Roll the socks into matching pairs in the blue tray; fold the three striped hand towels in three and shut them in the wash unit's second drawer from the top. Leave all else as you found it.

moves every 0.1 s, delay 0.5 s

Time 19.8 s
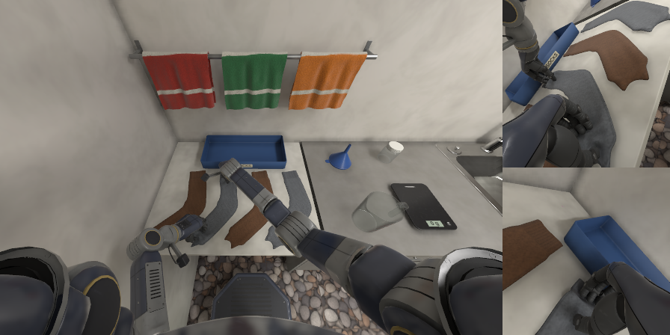C552 R463675371499600502466498594024t515525625i521564625m504564625r488564622l472568609e526619287 L443675303501600502443502418026t515476625i521435626m504436625r488436622l472432609e454627212 E500552

Ri500495500m500495500r500494500l500494500 Lt500494500i500507500m500505500r500505500l500506500
Ri500494500m500495500r500494500l500494500 Lt501494500i500506500m500505500r500506500l500506500
Ri500494500m500495500r500494500l500494500 Lt501493500i500507499m500505500r500506500l501506500
Ri500494499m500494500l501495500 Lt500493500i500507498m500505500r500506500l501505500
Rt501509498m500498499 Lt500497499m500506499
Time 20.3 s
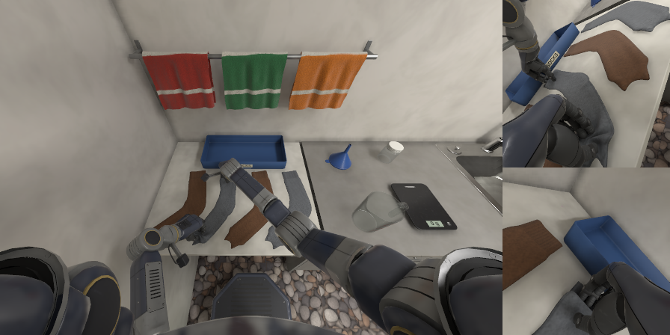C552 R463675371499600502466498594015t515526625i521556626m504556625r488555622l472558610e526619287 L443675303501600502443503418009t514468625i521444626m504444625r488444622l472442609e454627212 E500552

Rt502522494i499491496m500496497 Lt501484495i499510497m500505498
Rt503533489i498486494m501494496 Lt503472489i498515494m501507496
Rt503532487i498485493m501493496 Lt505463483i497520491m501509495
Rt503531487 Lt504464483
Rt503532486i497484492m500491496 Lt505474486i496515492
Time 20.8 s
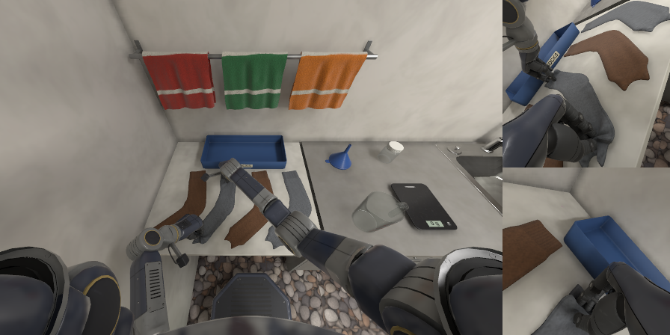C552 R463675371499600502466498594007t515526625i521549625m504548626r487547622l472550610e526619287 L443675303501600502443503418000t515465626i522449626m504449626r487452622l472450610e454627212 E500552

hold
Ri498483492m500490496
Rt503532486 Lt506475487i498516492
hold
Rt503533486
